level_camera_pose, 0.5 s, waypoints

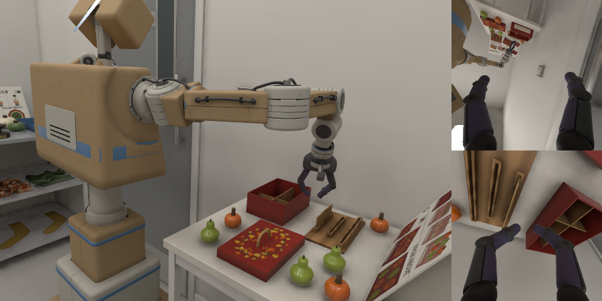R 290 342 855, 7 94 34, -96 -2 26, 20, tips 0 -19 146, 0 18 146. L -356 84 1320, 84 35 -41, 34 26 91, 126, tips 0 75 146, 0 -74 147. Base. Camera 450, 1 25 97, 100 -5 0
R573586464507594534404498526020t500500500i500500500 L411521580584535459534526591126t500500500i500500500 B500500500

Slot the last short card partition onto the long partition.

R580587459521594527421500561020
